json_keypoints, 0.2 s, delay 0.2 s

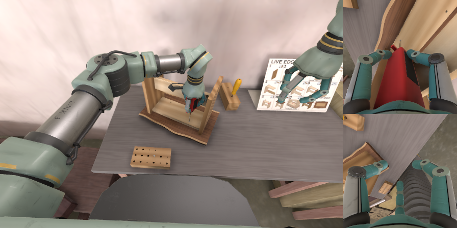R 453 -373 1217, 0 0 -100, -100 0 0, 60, tips 0 -38 147, 33 19 146, -32 19 146. L 555 -76 1045, 5 -1 -100, 83 56 3, 39, tips 0 24 145, 20 -17 146, -31 -10 146. Base. Head 2 50. Camera 105 -1 1528, 63 2 -77, 3 -100 0
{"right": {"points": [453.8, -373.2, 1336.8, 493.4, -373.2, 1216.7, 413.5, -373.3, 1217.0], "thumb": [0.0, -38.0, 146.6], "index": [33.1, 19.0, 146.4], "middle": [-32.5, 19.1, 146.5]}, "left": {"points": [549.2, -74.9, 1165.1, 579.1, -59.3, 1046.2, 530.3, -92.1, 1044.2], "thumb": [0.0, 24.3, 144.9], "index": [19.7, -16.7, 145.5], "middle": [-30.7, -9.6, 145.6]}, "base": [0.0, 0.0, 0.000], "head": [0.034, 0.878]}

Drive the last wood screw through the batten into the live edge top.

{"right": {"points": [453.2, -373.0, 1336.9, 493.0, -373.0, 1216.8, 412.9, -373.2, 1217.0], "thumb": [0.0, -37.5, 145.9], "index": [33.5, 19.7, 147.0], "middle": [-33.4, 19.5, 146.3]}, "left": {"points": [545.0, -72.6, 1205.2, 568.8, -61.3, 1086.1, 532.3, -85.7, 1084.6], "thumb": [0.0, -7.8, 125.8], "index": [-18.1, 9.5, 112.5], "middle": [15.4, 10.2, 113.6]}}
